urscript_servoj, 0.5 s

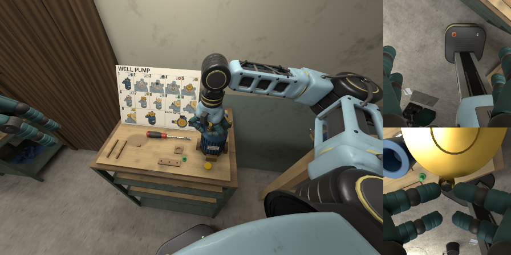R joints 92 62 -83 125 96 -97 -152, 386 -212 1010, 0 -1 -100, -82 -58 1, 11, tips 19 -13 109, 19 14 109, -19 13 109, -19 -13 109. L joints 152 49 -116 109 -46 101 -35, 362 196 1205, 0 0 -100, 0 -100 0, 112, tips 19 66 131, 19 -66 131, -19 -66 131, -19 66 131. Torso joints 693. Base. Head -24 49. Camera 124 -32 1390, 60 -27 -75, -41 -91 0
servoj([1.6092, 1.0901, -1.4409, 2.1800, 1.6777, -1.7011, -2.6575]) # right
rq_move(231) # right
set_thumb([0.019, -0.013, 0.109]) # right
set_index([0.019, 0.014, 0.109]) # right
set_middle([-0.019, 0.013, 0.109]) # right
set_ring([-0.019, -0.013, 0.109]) # right
servoj([2.6590, 0.8565, -2.0241, 1.9066, -0.8073, 1.7559, -0.6088]) # left
rq_move(0) # left
set_thumb([0.019, 0.066, 0.131]) # left
set_index([0.019, -0.066, 0.131]) # left
set_middle([-0.019, -0.066, 0.131]) # left
set_ring([-0.019, 0.066, 0.131]) # left
set_torso([0.693])
set_base([0.000, 0.000, 0.0000])
set_head([-0.4212, 0.8498])

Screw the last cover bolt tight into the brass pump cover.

servoj([1.6065, 1.0664, -1.4399, 2.1498, 1.6766, -1.7030, -2.2892]) # right
rq_move(255) # right
set_thumb([0.019, -0.010, 0.109]) # right
set_index([0.019, 0.004, 0.109]) # right
set_middle([-0.019, 0.004, 0.109]) # right
set_ring([-0.019, -0.005, 0.109]) # right
set_base([0.000, 0.000, -0.0002])
